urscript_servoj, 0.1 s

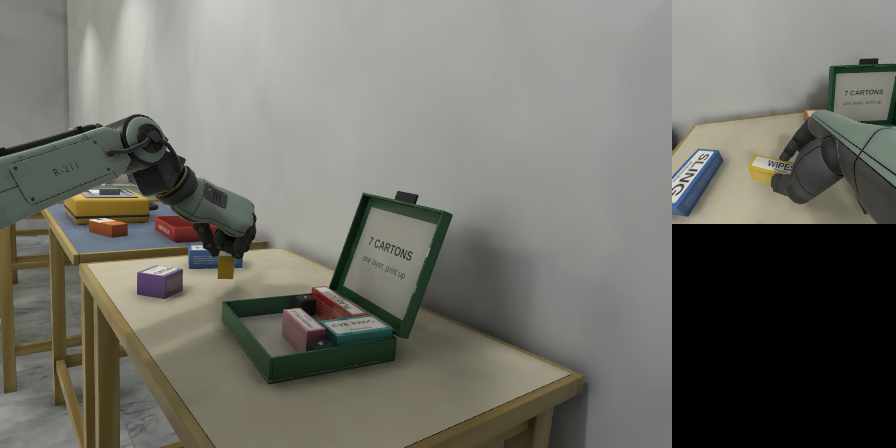R joints 10 4 103 -18 -61 73, 662 -126 81, 54 22 -81, 37 -93 -1, 8, tips 19 37 148, 21 77 150, 8 52 80, -13 49 71. Torso joints 631. Base. Camera -100 -488 274, 96 21 -16, 23 -97 7
servoj([0.1702, 0.0702, 1.7992, -0.3078, -1.0612, 1.2703])
rq_move(237)
set_thumb([0.019, 0.037, 0.148])
set_index([0.021, 0.077, 0.150])
set_middle([0.008, 0.052, 0.080])
set_ring([-0.013, 0.049, 0.071])
set_torso([0.631])
set_base([0.000, 0.000, 0.0000])

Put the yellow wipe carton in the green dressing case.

servoj([0.1303, 0.0659, 1.8172, -0.5041, -1.1708, 1.5269])
rq_move(255)
set_thumb([0.021, 0.050, 0.145])
set_index([0.023, 0.063, 0.146])
set_middle([0.008, 0.052, 0.077])
set_ring([-0.013, 0.050, 0.069])
